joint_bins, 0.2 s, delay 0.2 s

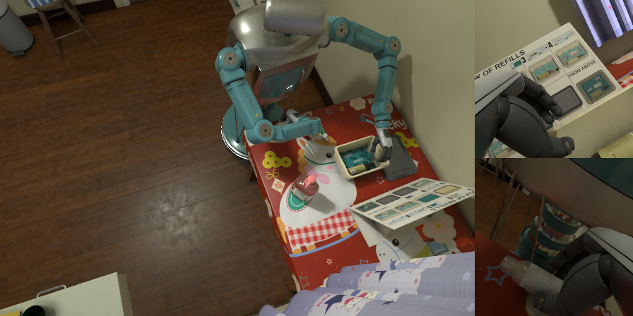R joints 78 0 -106 84 111 -83 -89, 255 8 705, -14 -21 -97, -99 11 12, 25, tips 15 25 124, 22 65 126, 4 66 125. L joints 50 64 -62 100 1 -17 86, 608 293 790, 43 -32 -84, -88 5 -47, 31, tips 15 -24 124, 21 -70 125, 4 -70 125. Torso joints 209. Base. Camera 834 -537 2061, -34 17 -93, 39 92 3

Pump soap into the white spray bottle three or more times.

139 151 134 149 121 122 106 28 128 128 128 128 128 128 128 128 128 130 116 130 150 124 96 119 82 128 128 128 128 128 128 128 128 128 128 128 128 128
